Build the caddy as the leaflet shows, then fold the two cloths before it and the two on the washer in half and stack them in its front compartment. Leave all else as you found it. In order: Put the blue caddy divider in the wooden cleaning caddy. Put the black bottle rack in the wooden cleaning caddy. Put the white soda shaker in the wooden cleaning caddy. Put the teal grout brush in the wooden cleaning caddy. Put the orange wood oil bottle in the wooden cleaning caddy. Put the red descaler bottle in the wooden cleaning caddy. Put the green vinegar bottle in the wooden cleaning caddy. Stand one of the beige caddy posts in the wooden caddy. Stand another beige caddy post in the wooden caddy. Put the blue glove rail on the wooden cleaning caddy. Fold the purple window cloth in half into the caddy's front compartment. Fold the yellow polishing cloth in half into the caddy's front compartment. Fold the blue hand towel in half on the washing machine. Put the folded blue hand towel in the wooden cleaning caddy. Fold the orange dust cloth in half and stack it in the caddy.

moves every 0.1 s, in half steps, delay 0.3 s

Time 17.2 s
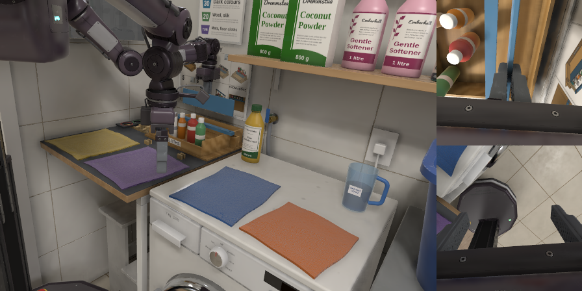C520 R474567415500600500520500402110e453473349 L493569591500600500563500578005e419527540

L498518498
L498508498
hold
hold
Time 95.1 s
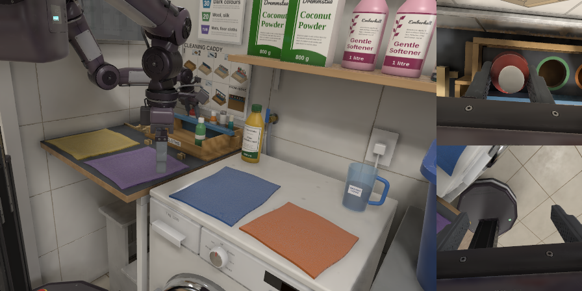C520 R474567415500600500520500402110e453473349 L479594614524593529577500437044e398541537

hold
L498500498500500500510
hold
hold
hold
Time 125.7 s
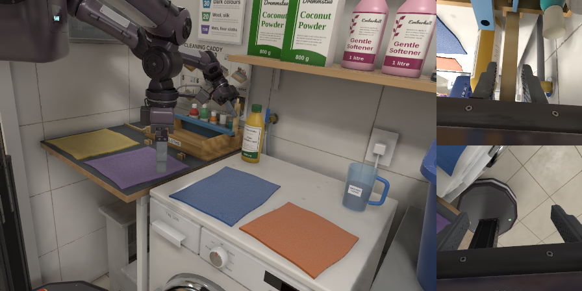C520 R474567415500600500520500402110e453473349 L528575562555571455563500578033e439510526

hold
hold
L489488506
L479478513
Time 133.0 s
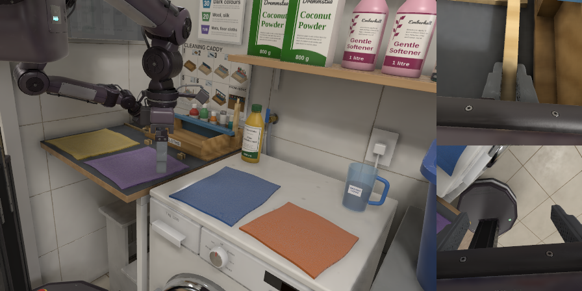C520 R474567415500600500520500402110e453473349 L433608604544571555578500437017e346545513

L509442507488482485500
L511444509486478482500
L511448511485476480500
L511450511485476480500
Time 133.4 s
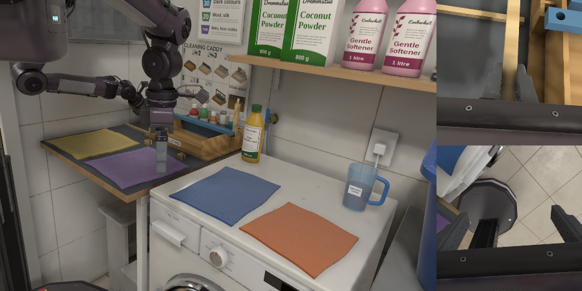C520 R474567415500600500520500402110e453473349 L434596605544571555582492443017e347545511

L511450509486476482500
L509456507486476482500
L509462507486476482500
L509470505486476482500
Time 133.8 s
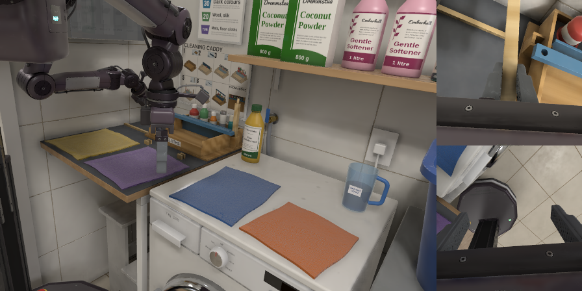C520 R474567415500600500520500402110e453473349 L436586607545571555588476459017e352547508

L508476503485476480500
L506478501485476480500
L506480501486476482500
L506480501486476482500
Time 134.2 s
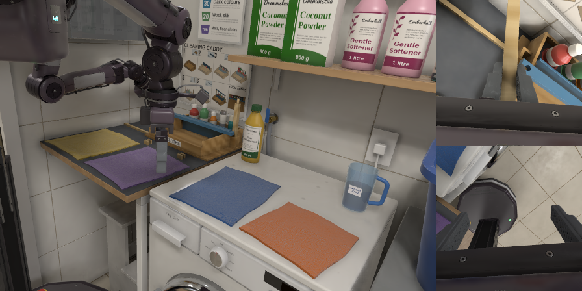C520 R474567415500600500520500402110e453473349 L439578608545571555589460479017e362549506

L506478501486476482500
L504480501486476482500
L506480503486476482500
L506480501486476482500
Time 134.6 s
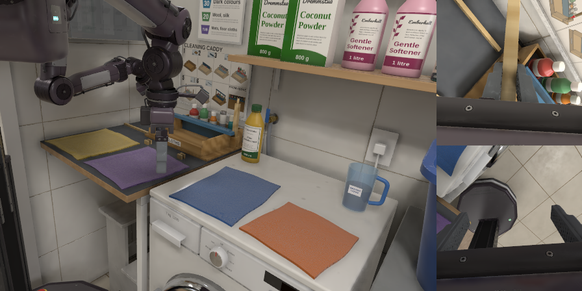C520 R474567415500600500520500402110e453473349 L441574608545571555584446502017e370550502

L504480501485476480500
L504480501485476480500
L506480501486476482500e511500509
L506480503486476482500e498500514
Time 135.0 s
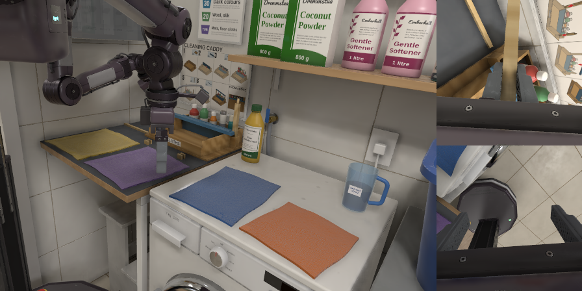C520 R474567415500600500520500402110e453473349 L443570609544571555573436524017e378550500

L506480503486476482500e509498509
L506480503486476482500e521498503
L506482501486476482500e521498503
L506484501486476482500e517498504
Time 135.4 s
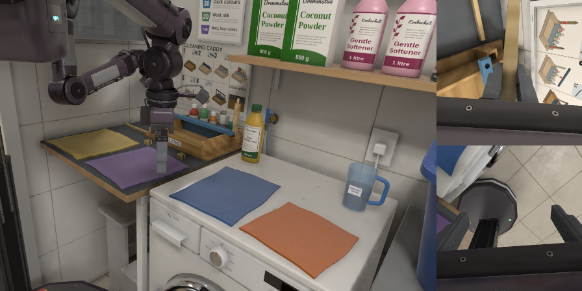C520 R474567415500600500520500402110e453473349 L445566609544571555557430544017e382549500

L506486501485476480500e509500509
L506486503485476480500e502502512
L506486503486476482500e506500511
L506488503486476482500e513498508
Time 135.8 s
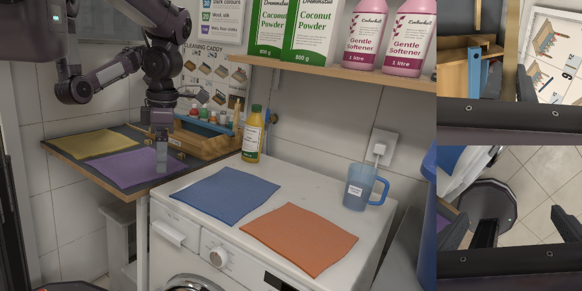C520 R474567415500600500520500402110e453473349 L447562610544571555536430562017e387549500

L506488503486476482500e515498506
L506488503486476482500e515498508
L508486503486476482500e513498508
L506486503486476482500e513498508
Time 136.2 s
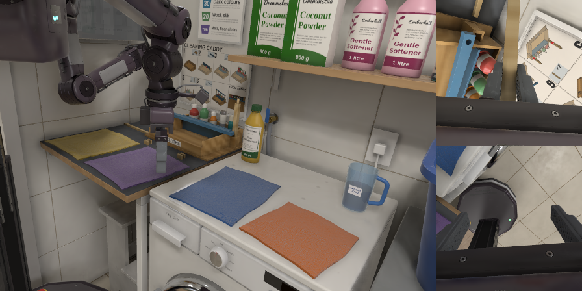C520 R474567415500600500520500402110e453473349 L449560610544571555513434574017e390548501

L504488503486476482500e513498508
L506488501485476480500e513498508
L508488501486476482500
L508488503486478482500
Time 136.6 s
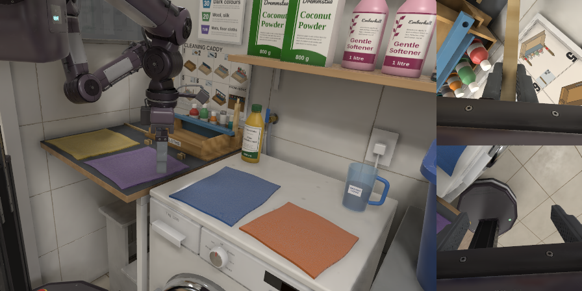C520 R474567415500600500520500402110e453473349 L451557611544571555490443582017e393548502

L506488503486476482500
L506488503486476482500
L507488507486476482500
L509488509485476480500
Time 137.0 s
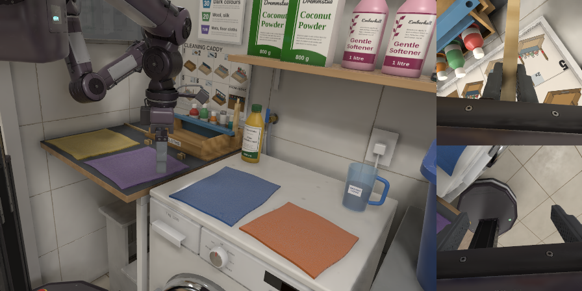C520 R474567415500600500520500402110e453473349 L453555612545571555467456584017e397547504

L513488510485476480500
L514492512486476482500
L514490514486476482500
L516490514485476480500
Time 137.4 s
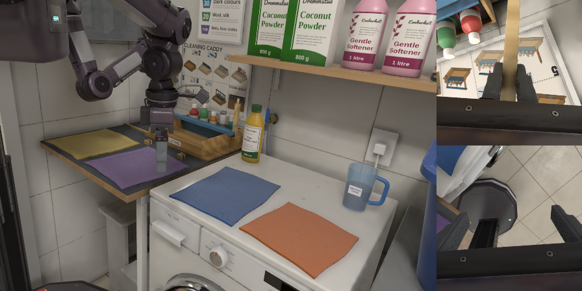C520 R474567415500600500520500402110e453473349 L456552613545571555446473580017e401545506

L514494514486476482500
L512510513488480485500
L507524509492486487500e526484486
L504536503495492493500e519488477
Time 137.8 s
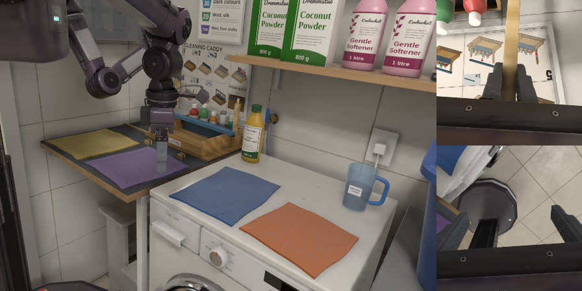C520 R474567415500600500520500402110e453473349 L460550617545571555427493568017e410542509

L500538500
L498530498
L498520498
L498510498
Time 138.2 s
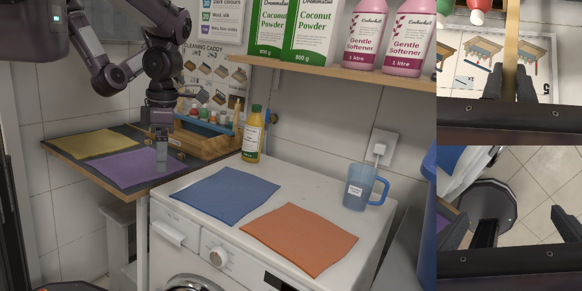C520 R474567415500600500520500402110e453473349 L462557618545571555422500563017e413540506

hold
hold
hold
hold
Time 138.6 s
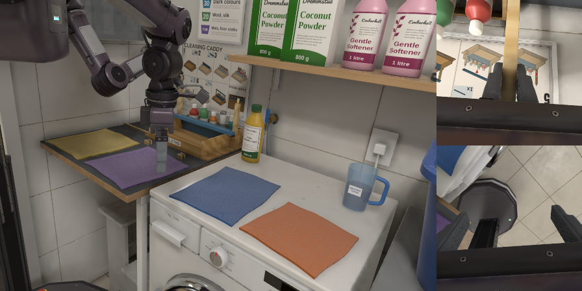C520 R474567415500600500520500402110e453473349 L462561618545571555423500563017e415539504

L496498501
L494498503
hold
L498498500
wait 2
Le494504503
Le483512506
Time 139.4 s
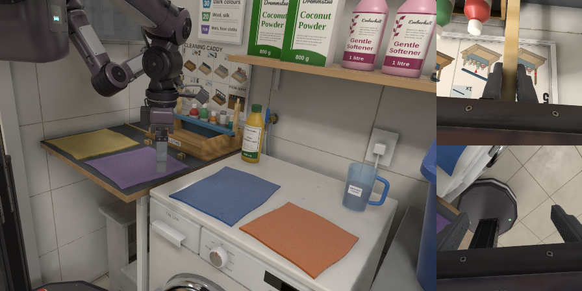C520 R474567415500600500520500402110e453473349 L461561618545571555423500563017e415539504

Le475516509
L498498498e479512507
L502498498e490506503
L501502496e498502500
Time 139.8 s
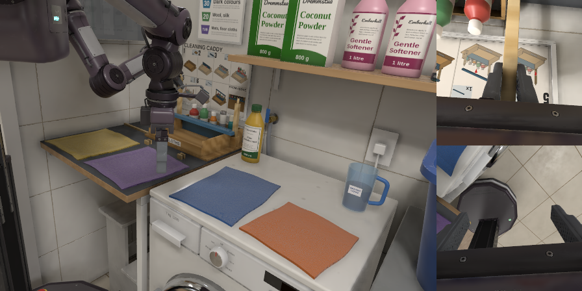C520 R474567415500600500520500402110e453473349 L461561618545571555422500563017e413540504

L502502498e502500498
Le502498500
L498502500
L496504501
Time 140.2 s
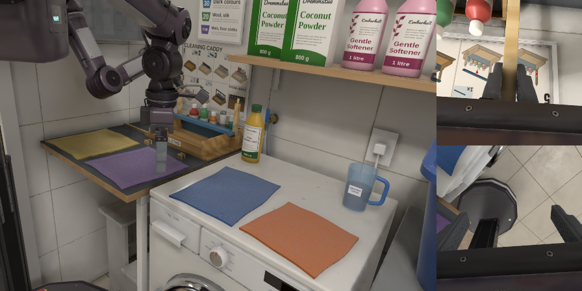C520 R474567415500600500520500402110e453473349 L462561618545571555423500563017e410542505

L498506498
L498508498
L498508500e494504501
L498508500e488508502
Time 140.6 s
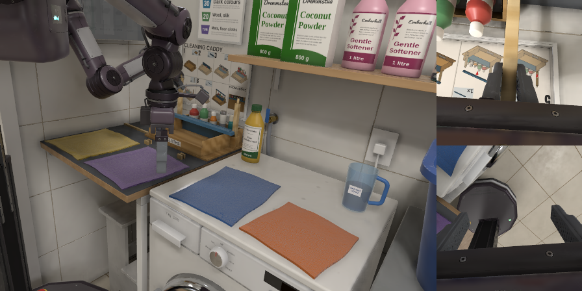C520 R474567415500600500520500402110e453473349 L462562618545571555423500563017e410541505

L498510500e488506502
L498510500e490506501
L498510498e490506501
L498510498e488506502
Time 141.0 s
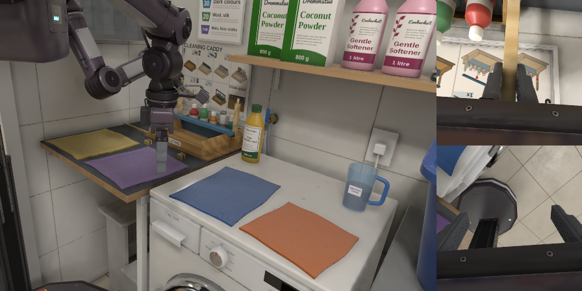C520 R474567415500600500520500402110e453473349 L462564618545570555422500563017e409542504

L498510500e488506504
L496510501e492504503
L496508501e498502500
L498510500e498500500
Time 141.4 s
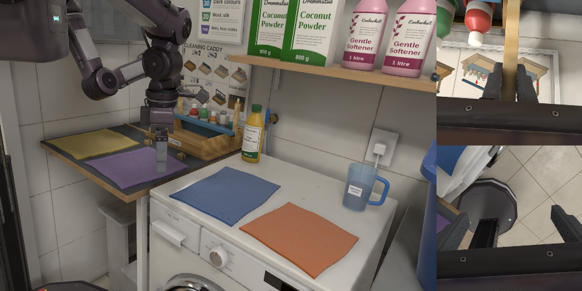C520 R474567415500600500520500402110e453473349 L462567618545571555423500563017e406543505

L500510498e492502501
L498510498e492504503
L496510501e496502501
L496510501
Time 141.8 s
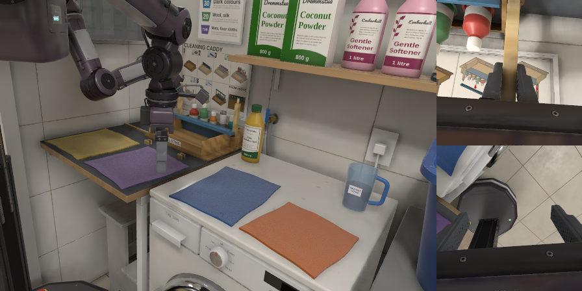C520 R474567415500600500520500402110e453473349 L462569618545571555423500563017e406544505

L498510500
L500510498
L498508498e492504503
L498508500e489506506
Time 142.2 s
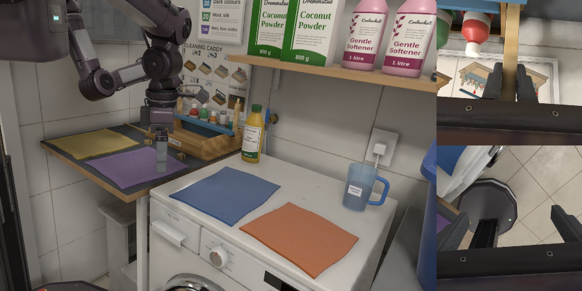C520 R474567415500600500520500402110e453473349 L462572618545571555422500563017e405544504

L496510501e494504503
L498510500
L498510500
L498508498
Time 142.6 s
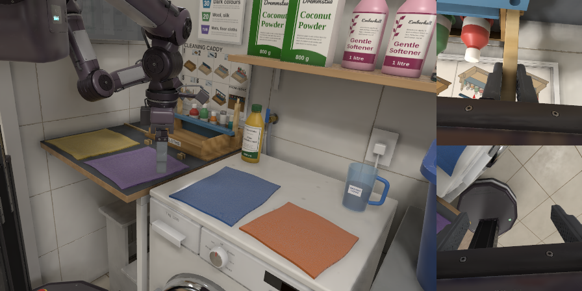C520 R474567415500600500520500402110e453473349 L462574618545571555423500563017e403545505

hold
hold
hold
L498504500
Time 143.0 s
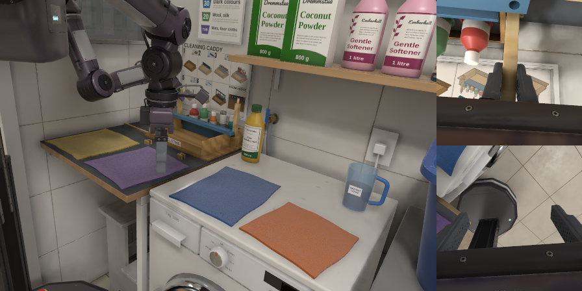C520 R474567414500600500520500402110e453473349 L462575618545570556423500563017e403545504

L498500500500500498516
L498498500
hold
hold
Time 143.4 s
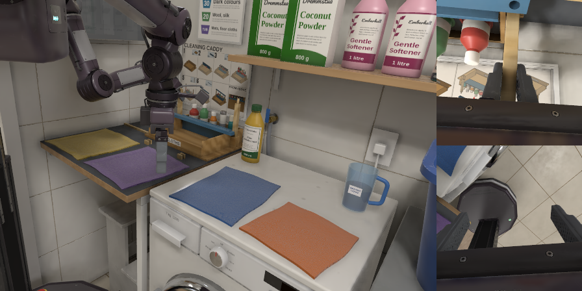C520 R474567415500600500520500402110e453473349 L462575618545570555423500563017e403545504

hold
hold
hold
hold
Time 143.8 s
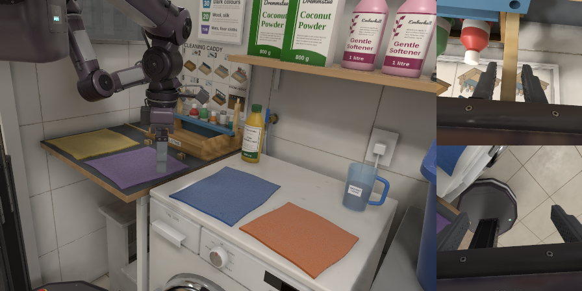C520 R474567415500600500520500402110e453473349 L462575618545570555423500563033e403545504

hold
hold
hold
hold
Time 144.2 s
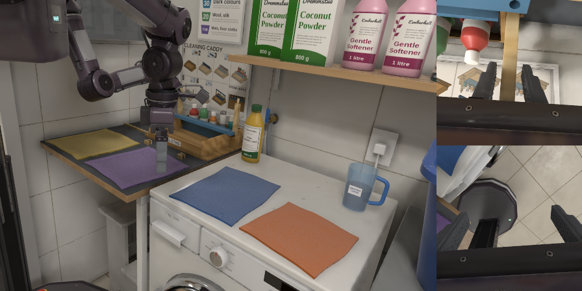C520 R474567415500600500520500402110e453473349 L462575618545570555423500563033e404544504

hold
L493492495e488504504
L488484487e480508501
L482478482e471510498
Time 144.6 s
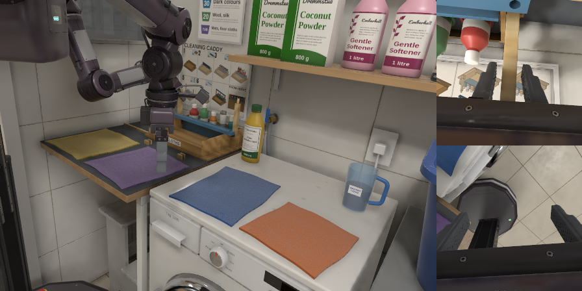C520 R474567415500600500520500402110e453473349 L462575618545570555423500563033e404544504

L481470476500500500500e465512496
L478464469498504502500e463512495
L479464464499508504500e467508494
L494480469499516510500
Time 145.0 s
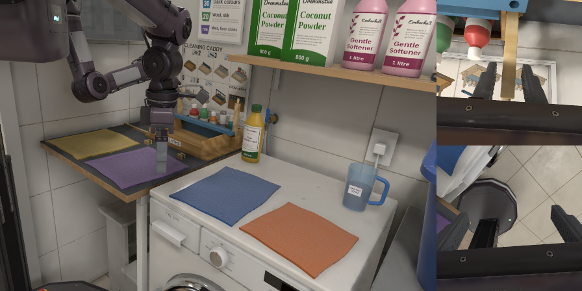C520 R474567415500600500520500402110e453473349 L459571615545570555422500563033e399546503

L511500474498524514500
L515506478498528516500
L517506478498530516503
L515506478498528516500
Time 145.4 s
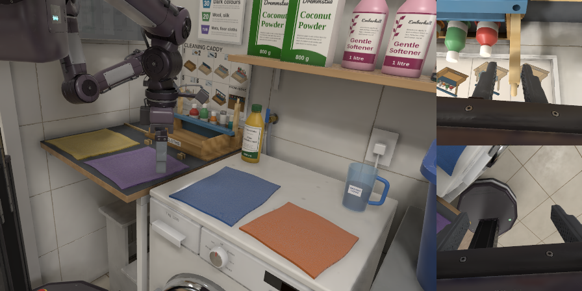C520 R474567415500600500520500402110e453473349 L457566608546573551429496570033e392548502

L515506476498528516500
L513504476498528516500
L515504478498528516500
L515506476496530517500
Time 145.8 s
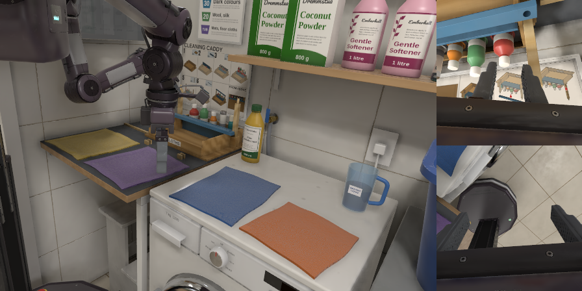C520 R474567415500600500520500402110e453473349 L461567602546580539447489584034e392548505

L513504478496528517500
L515506478498528516500
L517508478498528516500
L518508482498528516500
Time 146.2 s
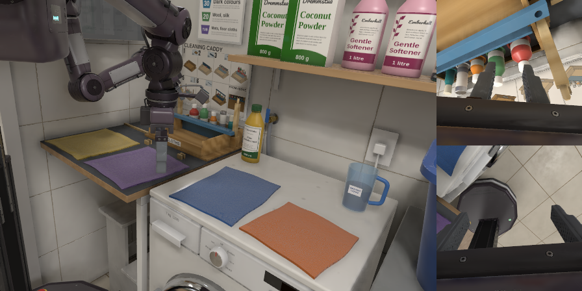C520 R474567415500600500520500402110e453473349 L465569597542587527471485595036e394548510

L518508484498528516500
L520510483498528514500
L520510483498528514500
L520510481498528516500
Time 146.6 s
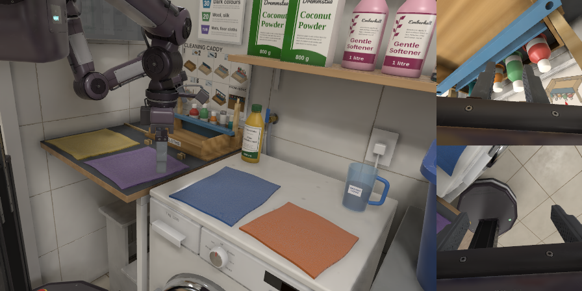C520 R474567415500600500520500402110e453473349 L469571593536592518492484598036e395547514

L520510483498528516500
L518510484498528516500
L518508484498528516500
L520510483498528516500
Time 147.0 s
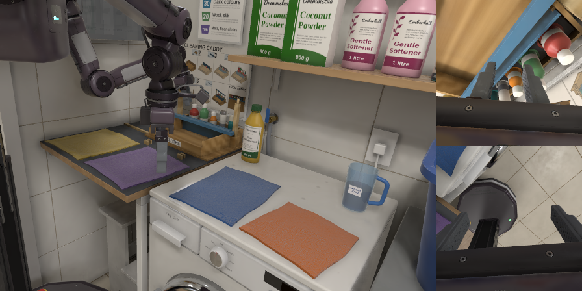C520 R474567415500600500520500402110e453473349 L474573589527596510516485598036e399546520

L520510485498528516500
L520512485498528516500
L522518487498528514500
L525528489498528514500
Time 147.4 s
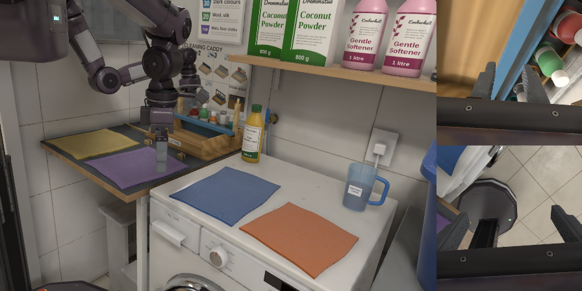C520 R474567415500600500520500402110e453473349 L479576585515599504538490592036e403543525

L525538493498524514500
L520546495497516510500
L510548499499510504500
L502542498
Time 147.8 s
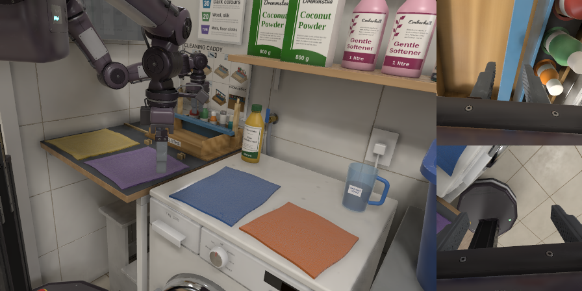C520 R474567415500600500520500402110e453473349 L486583583502600500560499580036e410537532

L498532498
L496524499
L498516498
hold
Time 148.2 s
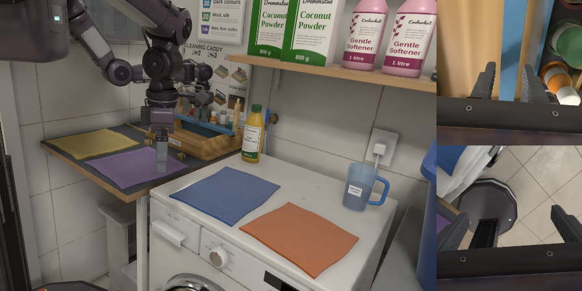C520 R474567415500600500520500402110e453473349 L487592583499600499563501577036e411536534

hold
hold
hold
hold
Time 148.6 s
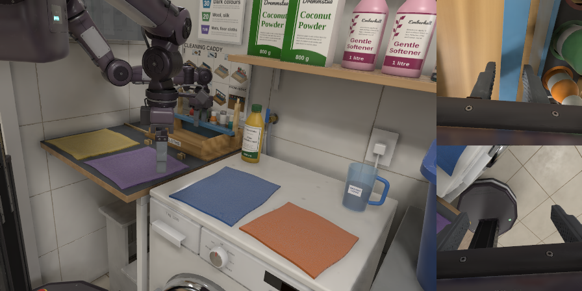C520 R474567415500600500520500402110e453473349 L487595582500600499563501578036e411536534

hold
L498500498
hold
L498498498
hold
L498498498
hold
L498498498500500500464
hold
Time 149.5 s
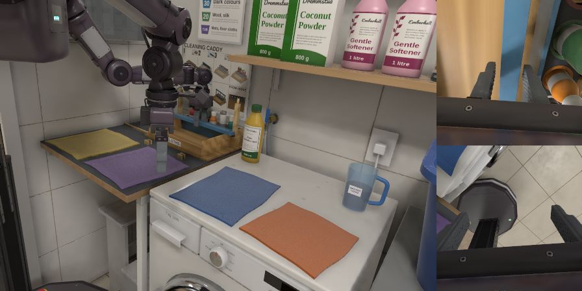C520 R474567415500600500520500402110e453473349 L487595582500600499563501578036e411536534

hold
hold
hold
hold
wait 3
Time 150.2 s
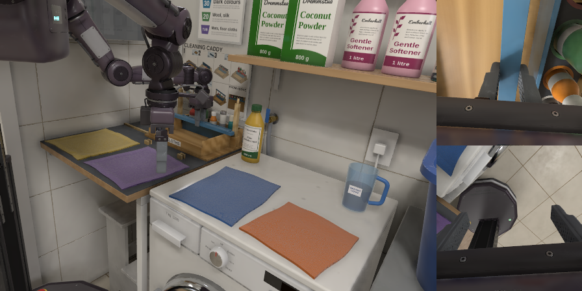C520 R474567415500600500520500402110e453473349 L487595582500600499563501578023e411536534

hold
L498490498
L498482498
L498474498
L496466497
L496458497502500500500
L496454499
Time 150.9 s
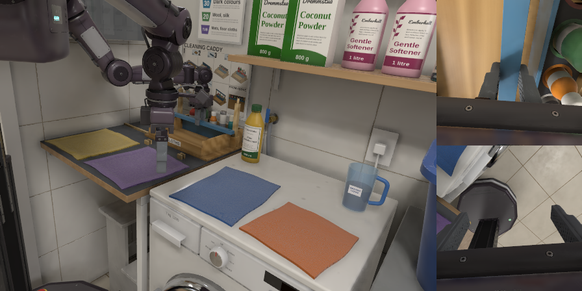C520 R474567415500600500520500402110e453473349 L487594582500600499563501578023e411536534

L498452498504500497500
L500452498
L498452498504500497500
L498452500503500496500
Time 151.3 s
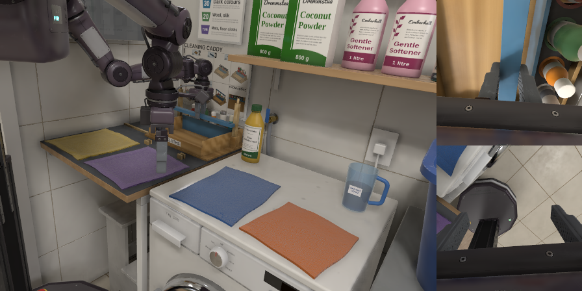C520 R474567415500600500520500402110e453473349 L487585582500600500563500578023e411537533

L498452498503500496500
L498452500504500497500e514492500
L498452500504500497500
L498452500504500497500
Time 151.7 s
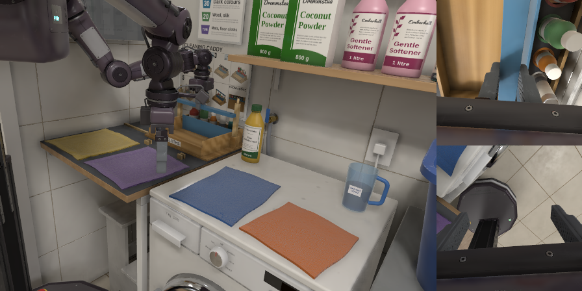C520 R474567415500600500520500402110e453473349 L487573582503600504563495578023e411537532

L498450498504500497500
L500452502504500497500
L507462509500500500500
L513472521494500503500
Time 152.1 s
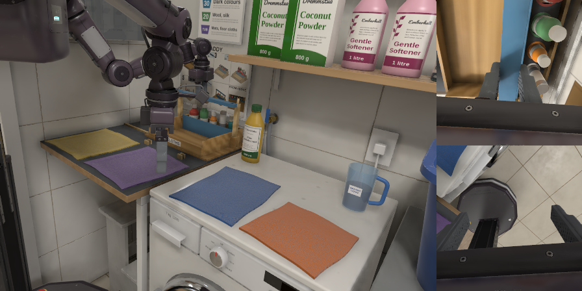C520 R474567415500600500520500402110e453473349 L487563582505600507563491577023e413536531

L518484526493500505500
L520496528491500507500
L517502524493500507500
L510502517495500505500
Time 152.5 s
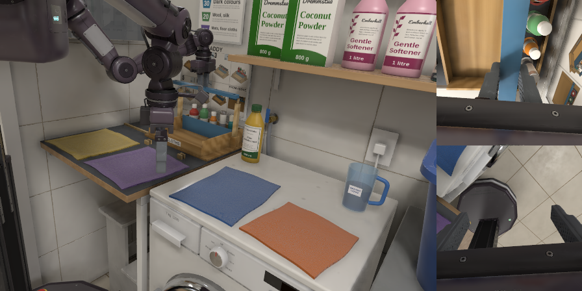C520 R474567415500600500520500402110e453473349 L489556584505600506563492577023e417533534

L503506506
L498506500
L498504498
hold
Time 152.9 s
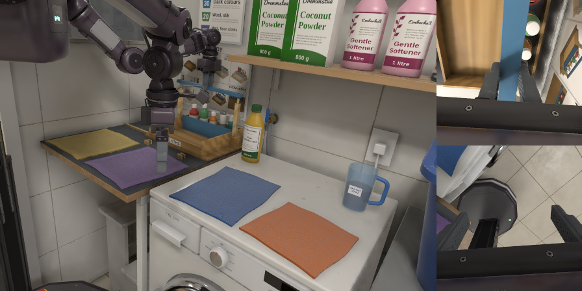C520 R474567415500600500520500402110e453473349 L494557590499600500563501578023e422525540

hold
hold
L496498497
L496498497
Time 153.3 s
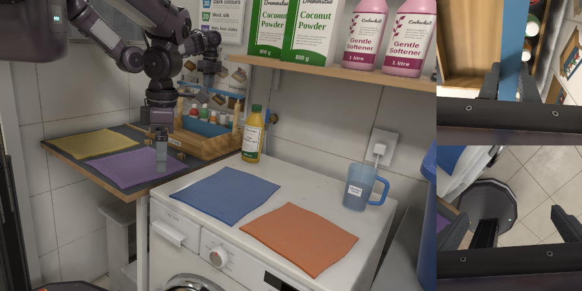C520 R474567415500600500520500402110e453473349 L494558590499600500563501578023e422525540

L497500496
L498502498
L498504498
L496504499
L498504498
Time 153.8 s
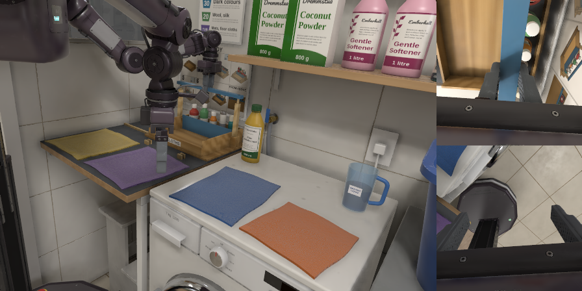C520 R474567415500600500520500402110e453473349 L493558590499600500563501578023e422525539

L498504498
L498506500
L496506501
L496506499
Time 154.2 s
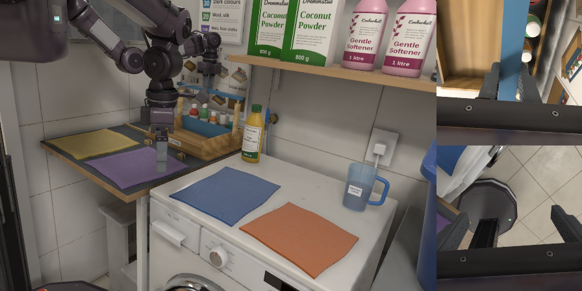C520 R474567415500600500520500402110e453473349 L493559590499600500563501578023e422526539

L497506496
L497508496
L498508498
L498506500
